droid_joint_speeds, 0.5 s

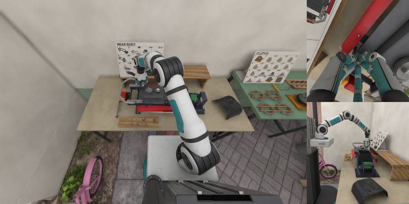R joints -25 51 71 2 55 -140, 671 298 197, 4 5 -100, -96 27 -2, 20, tips 0 -18 147, 17 -6 146, 11 14 146, -10 15 146, -17 -6 146. Torso joints 713. Base. Head 0 57. Camera 13 189 906, 54 0 -84, 0 -100 0

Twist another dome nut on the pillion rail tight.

[0.00, 0.00, 0.01, 0.01, -0.03, -0.73, 0.88, 0.000, 0.000, 0.000, 0.000, 0.000, 0.000, 0.000, 0.000, 0.000, 0.000, 0.000, 0.000, 0.000, 0.000, 0.000, 0.000, 0.000, 0.000, 0.000, 0.00, 0.00]
